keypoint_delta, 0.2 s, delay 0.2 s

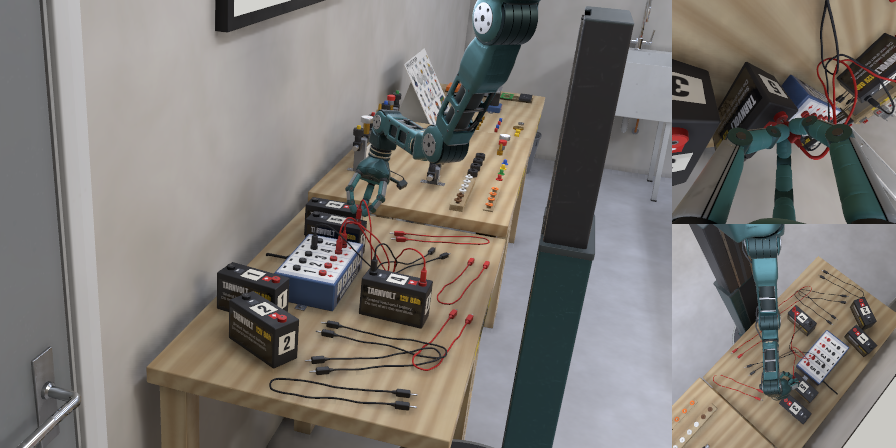R 113 762 1887, -28 76 -59, -9 -63 -77, 6, tips 0 -2 149, 14 8 151, -14 8 151. Base. Camera 888, 3 39 92, 100 -6 0

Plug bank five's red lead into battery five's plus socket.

R491475475522531556511533534t500495500i503502499m497502499 B500500500
